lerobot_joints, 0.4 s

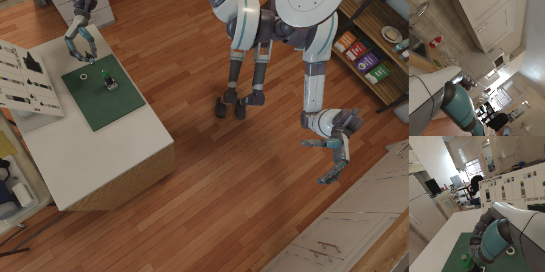R joints 60 135 -89 88 48 51 128, 305 -904 199, 64 46 -62, 59 -80 1, 24, tips 22 35 153, 30 79 154, 6 79 154. L joints 77 15 -10 120 41 -63 84, 791 33 360, 29 -95 -5, -95 -29 -11, 119, tips 21 13 152, 30 -130 154, 6 -130 154. Torso joints 290. Base. Camera 971 -439 1070, -33 9 -94, -3 99 11
{"right_j1.pos": 60.2, "right_j2.pos": 135.4, "right_j3.pos": -89.2, "right_j4.pos": 88.1, "right_j5.pos": 48.4, "right_j6.pos": 50.5, "right_j7.pos": 127.7, "right_grip.pos": 20, "right_thumb_x.pos": 21.6, "right_thumb_y.pos": 35.1, "right_thumb_z.pos": 152.7, "right_index_x.pos": 30.1, "right_index_y.pos": 78.6, "right_index_z.pos": 154.2, "right_middle_x.pos": 6.0, "right_middle_y.pos": 79.4, "right_middle_z.pos": 154.3, "left_j1.pos": 77.1, "left_j2.pos": 14.5, "left_j3.pos": -9.8, "left_j4.pos": 119.8, "left_j5.pos": 41.2, "left_j6.pos": -62.6, "left_j7.pos": 84.2, "left_grip.pos": 100, "left_thumb_x.pos": 21.3, "left_thumb_y.pos": 13.5, "left_thumb_z.pos": 151.9, "left_index_x.pos": 29.9, "left_index_y.pos": -129.6, "left_index_z.pos": 153.6, "left_middle_x.pos": 5.8, "left_middle_y.pos": -130.1, "left_middle_z.pos": 154.5, "t1.pos": 290.5, "forward.pos": 0.0, "left.pos": 0.0, "turn_left.pos": 0.0}

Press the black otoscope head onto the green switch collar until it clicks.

{"right_j1.pos": 60.5, "right_j2.pos": 137.3, "right_j3.pos": -88.5, "right_j4.pos": 89.9, "right_j5.pos": 47.5, "right_j6.pos": 50.4, "right_j7.pos": 128.8, "right_grip.pos": 7, "right_thumb_x.pos": 23.6, "right_thumb_y.pos": 53.6, "right_thumb_z.pos": 147.5, "right_index_x.pos": 29.5, "right_index_y.pos": 66.7, "right_index_z.pos": 150.3, "right_middle_x.pos": 6.5, "right_middle_y.pos": 72.5, "right_middle_z.pos": 151.5, "left_j1.pos": 77.1, "left_j2.pos": 14.6, "left_j3.pos": -9.7, "left_j4.pos": 119.8, "left_j5.pos": 41.2, "left_j6.pos": -62.6, "left_j7.pos": 84.2, "left_grip.pos": 100, "left_thumb_x.pos": 21.3, "left_thumb_y.pos": 13.5, "left_thumb_z.pos": 151.9, "left_index_x.pos": 29.9, "left_index_y.pos": -129.5, "left_index_z.pos": 153.6, "left_middle_x.pos": 5.8, "left_middle_y.pos": -130.0, "left_middle_z.pos": 154.5, "t1.pos": 290.5, "forward.pos": 0.1, "left.pos": -0.1, "turn_left.pos": 0.0}
